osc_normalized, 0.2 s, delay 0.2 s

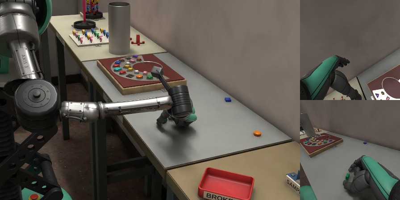R 433 -354 13, -23 58 -78, 92 39 2, 19, tips 18 23 124, 16 70 125, 7 44 74, -10 40 66, -22 39 59. L 586 119 371, 0 0 -100, -100 0 0, 96, tips 15 12 123, 21 -106 124, 4 -106 125, -12 -107 122, -28 -104 102. Base. Camera -35 -1288 563, 37 83 -42, 92 -39 3

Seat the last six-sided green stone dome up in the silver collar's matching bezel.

[0.000, 0.000, 0.000, 0.000, 0.000, 0.000, 0.94, 0.000, 0.000, 0.000, 0.007, -0.009, 0.000, 0.000, 0.000, 0.000, 0.000, 0.000, 0.000, 0.000, 0.000, 0.000, 0.000, 0.000, 0.000, 0.000, 0.000, 0.000, -1.00, 0.000, 0.000, 0.000, 0.000, 0.000, 0.000, 0.000, 0.000, 0.000, 0.000, 0.000, 0.000, 0.000, 0.000, 0.000, 0.000, 0.000, 0.000]
